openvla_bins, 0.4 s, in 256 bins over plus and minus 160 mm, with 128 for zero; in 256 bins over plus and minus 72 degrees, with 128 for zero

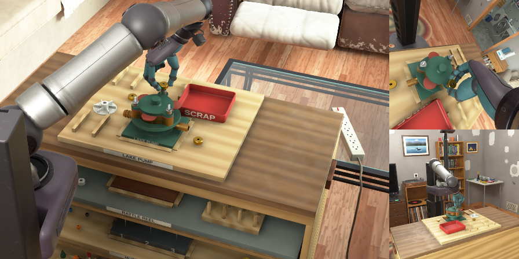R -86 -128 1794, 5 78 63, -96 22 -19, 19, tips 16 29 124, 24 64 125, 6 63 125, -10 42 56, -22 42 51. Camera 1107, 3 -80 -60

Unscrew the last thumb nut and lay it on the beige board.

128 128 128 129 91 101 53 127 114 132 129 136 130 128 135 130 128 127 128 128 128 128
